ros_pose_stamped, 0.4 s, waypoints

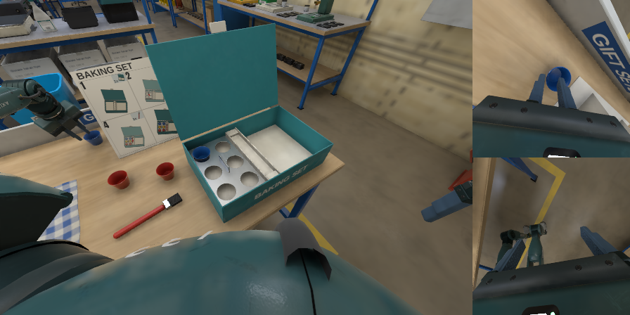R 321 -329 204, 1 0 -100, 0 -100 0, 110. L 425 717 62, 25 14 -96, 95 -25 21, 25. Base. Head 16 49. Camera 104 22 500, 63 18 -75, 28 -96 0
right_pose: {position: {x: 0.3211, y: -0.3294, z: 0.2042}, orientation: {x: -1.000, y: 0.001, z: -0.006, w: 0.001}}
right_gripper: {position: 0.1100}
left_pose: {position: {x: 0.4250, y: 0.7169, z: 0.0624}, orientation: {x: 0.776, y: 0.614, z: 0.145, w: 0.021}}
left_gripper: {position: 0.0246}
base: {forward: 0.0000, left: 0.0000, turn_left: 0.000}
head: {pan: 0.281, tilt: 0.851}

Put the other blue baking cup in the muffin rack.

left_pose: {position: {x: 0.4247, y: 0.7182, z: 0.0468}, orientation: {x: 0.776, y: 0.614, z: 0.145, w: 0.021}}
left_gripper: {position: 0.0194}
